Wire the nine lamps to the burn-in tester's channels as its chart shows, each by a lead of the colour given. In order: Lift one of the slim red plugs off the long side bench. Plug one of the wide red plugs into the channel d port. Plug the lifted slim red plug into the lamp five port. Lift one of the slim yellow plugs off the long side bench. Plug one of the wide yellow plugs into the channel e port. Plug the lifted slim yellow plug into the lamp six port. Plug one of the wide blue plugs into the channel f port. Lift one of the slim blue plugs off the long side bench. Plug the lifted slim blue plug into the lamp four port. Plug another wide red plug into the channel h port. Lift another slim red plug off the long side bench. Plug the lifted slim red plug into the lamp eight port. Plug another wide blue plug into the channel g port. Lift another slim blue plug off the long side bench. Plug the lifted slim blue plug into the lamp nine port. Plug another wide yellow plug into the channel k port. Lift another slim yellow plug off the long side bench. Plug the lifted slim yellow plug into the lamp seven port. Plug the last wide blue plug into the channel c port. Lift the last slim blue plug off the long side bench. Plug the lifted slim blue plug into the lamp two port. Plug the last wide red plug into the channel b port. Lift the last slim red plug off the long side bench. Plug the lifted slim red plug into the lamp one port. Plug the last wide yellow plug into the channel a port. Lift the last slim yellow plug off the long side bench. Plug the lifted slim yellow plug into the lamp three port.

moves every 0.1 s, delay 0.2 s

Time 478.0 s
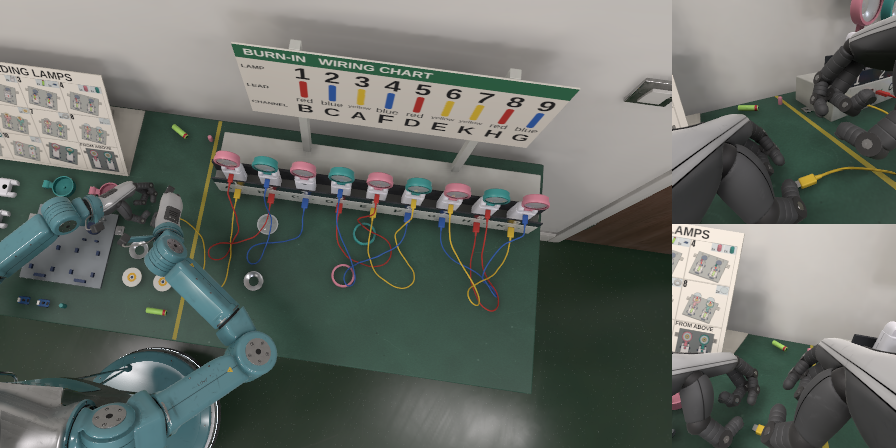C576 R397819337451584525537494593012t517528606i517566608m506543574e458793246 L388834340560578480468500405012t517472606i517434608m506456574e295800280

L509512497e506496502
L506508498e503496503
L503505499e501497503
L501505499e501499501
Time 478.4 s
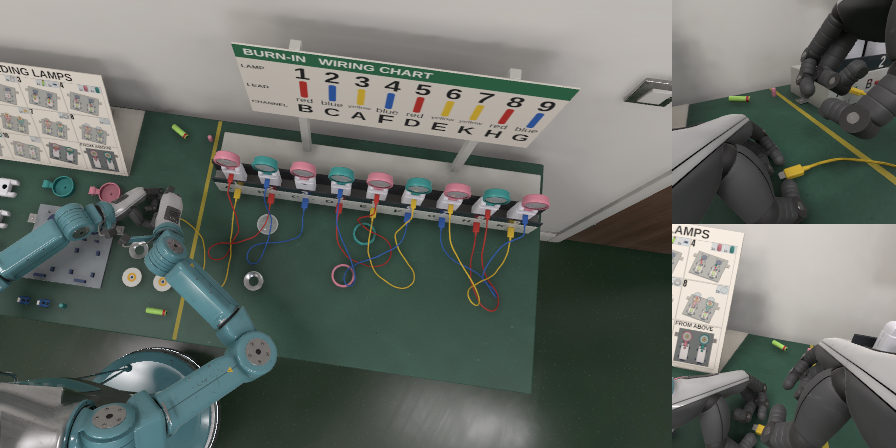C576 R397819337451584525537494593012t517528606i517566608m506543574e458793246 L393840339560578480469500405011t518472606i517434607m506456574e299799280

Lt500499501i500502501e501500500
Lt500497501i501504501
Li500504501
Lt499496500i500504500
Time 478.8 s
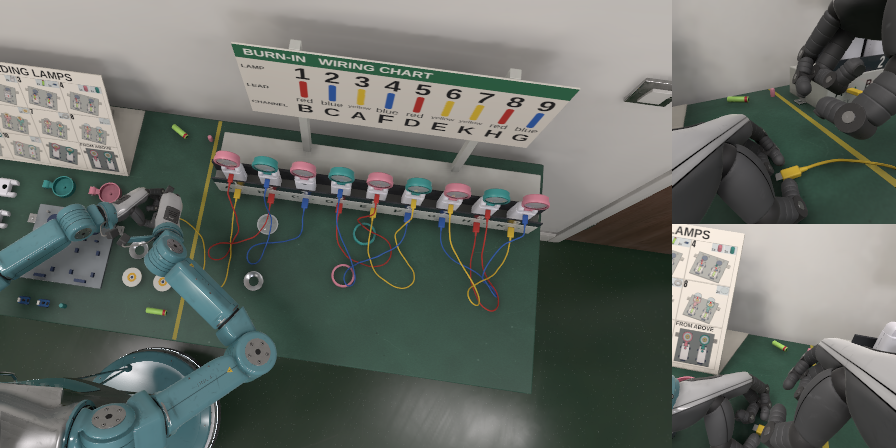C576 R397819336451584525537494593012t517528606i517566608m506543574e458793246 L393841339560578481469501405011t518471606i518435607m506456574e299798281

L500505499i500505500
Lt499497500
Lt499497500i500504500
Lt499497500i500504500
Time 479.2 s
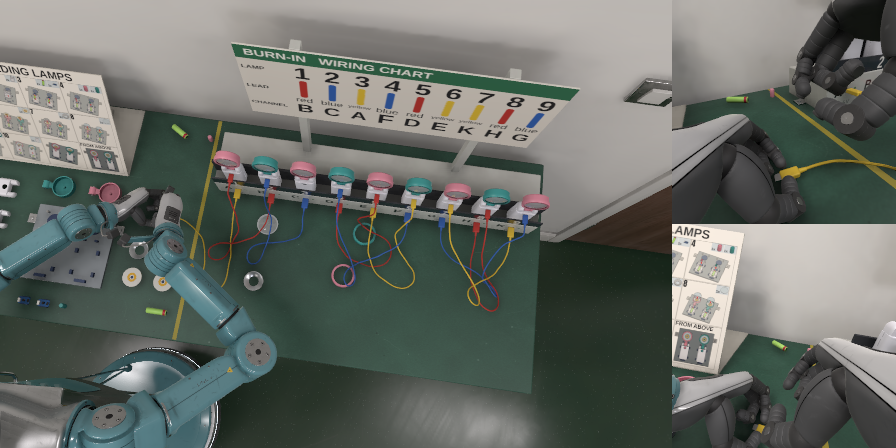C576 R397819336451584525537494593012t517528606i517566608m506543574e458793246 L394841339560578481469501405004t518467606i518441607m506456574e299798281

Lt499501500i500501500
Lt499499499i500502499m500500498
Lm500500497
L499502499t500497499i501503499m500500497
L499498499m500500497e496497503
L499490499i501504499m500500497e493493507
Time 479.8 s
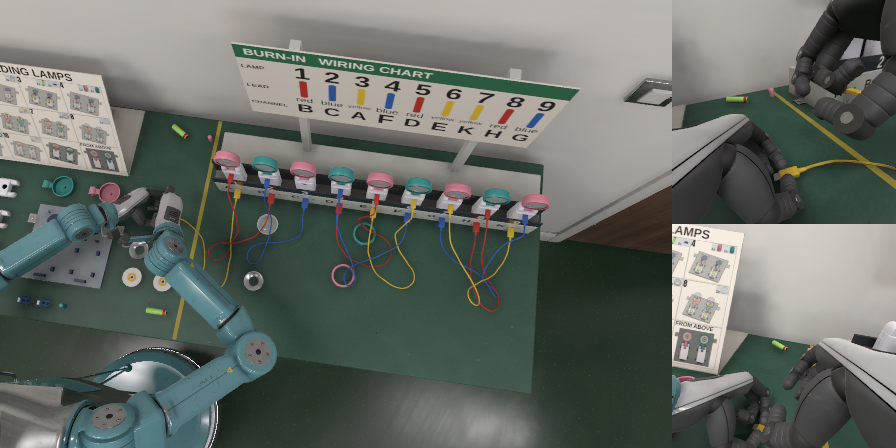C576 R397819336451584525537494593012t517528606i517566608m506543574e458793246 L394841339560578481469501405002t518466606i519442607m507456571e299798281

L500481500m500500497e492492508
L500479500t500498499i500502499m500500497e494493506
L499483500
L500489500i500502499
